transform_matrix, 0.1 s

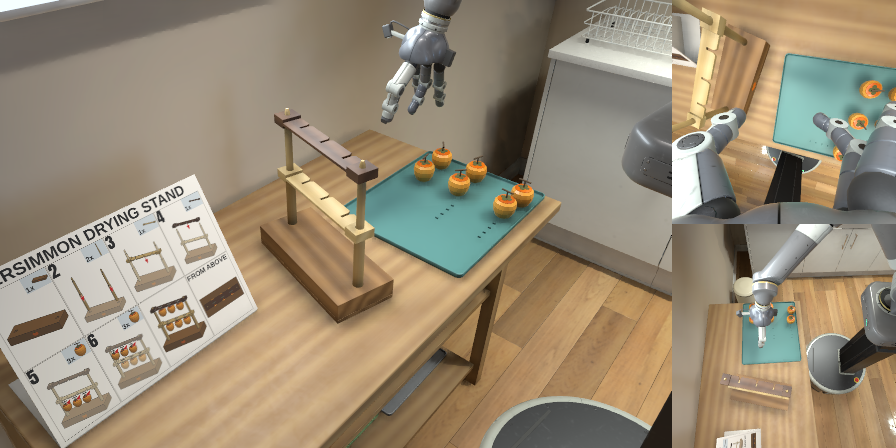R 634 129 1111, 13 23 -96, 24 -95 -20, 93, tips 0 -65 176, 30 125 157, 0 51 178, -30 123 159. Camera -125 995 1622, 61 -54 -58, -66 -75 1
matrix: 0.962 0.239 0.133 0.634 0.203 -0.951 0.235 0.129 0.183 -0.199 -0.963 1.111; gripper: 0.093; thumb: 0.000 -0.065 0.176; index: 0.030 0.125 0.157; middle: 0.000 0.051 0.178; ring: -0.030 0.123 0.159

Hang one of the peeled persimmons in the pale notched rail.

matrix: 0.927 0.321 0.196 0.627 0.263 -0.925 0.275 0.078 0.270 -0.203 -0.941 1.090; gripper: 0.079; thumb: 0.000 -0.056 0.176; middle: 0.000 0.046 0.178; ring: -0.030 0.124 0.157
